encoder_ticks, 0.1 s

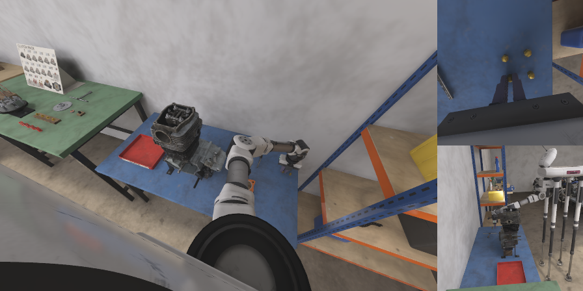R joints -18 74 106 68 -80 -69 -55, 804 -176 20, 1 1 -100, 2 -100 -1, 11. Torso joints 666. Base. Head 21 50. Camera 242 28 793, 60 23 -77, 36 -93 0
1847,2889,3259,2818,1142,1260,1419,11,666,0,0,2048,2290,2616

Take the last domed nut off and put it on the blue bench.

1846,2889,3259,2817,1142,1260,1419,25,666,0,0,2048,2291,2616
